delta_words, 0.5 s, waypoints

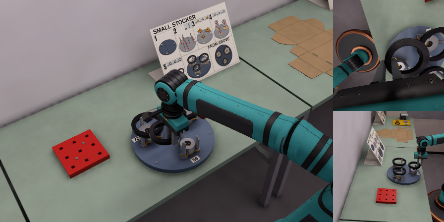R 1 916 817, -1 100 -1, -57 0 82, 16. Camera 1899, -1 69 72, 100 2 0

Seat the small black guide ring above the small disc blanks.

R right 83 down 41 away 42 tipaway 1 tipright 1 close 16
